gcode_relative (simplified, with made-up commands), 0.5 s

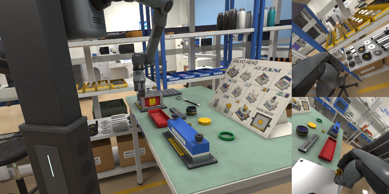R 372 -177 107, 0 2 -100, -96 -27 -1, 27, tips 16 25 124, 25 68 124, 6 68 124, -13 40 67. L 301 375 89, 0 -1 -100, -71 -70 1, 12, tips 16 -32 123, 25 -61 124, 6 -61 125, -13 -40 67. Base. Camera -589 -522 377, 91 31 -28, 30 -95 -8

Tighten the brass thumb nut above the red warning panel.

T1 G91 G1 X0.9 Y0.7 Z0.2 A-0.4 B0.0 C11.4 S26.3
